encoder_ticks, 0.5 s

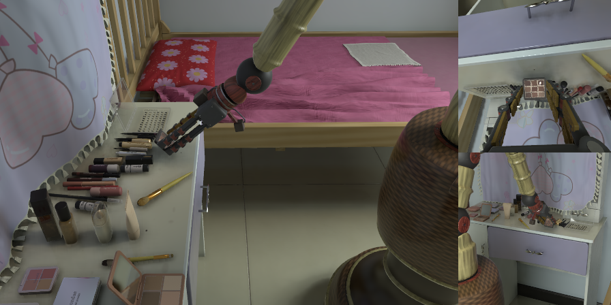R joints -39 22 35 94 0 -20 0, 608 468 45, 58 47 -66, -63 78 0, 55. Torso joints 102. Camera -75 952 607, 56 -57 -59, -72 -70 0
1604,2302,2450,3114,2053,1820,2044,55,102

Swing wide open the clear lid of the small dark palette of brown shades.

1604,2311,2530,3127,2056,1546,2041,50,102
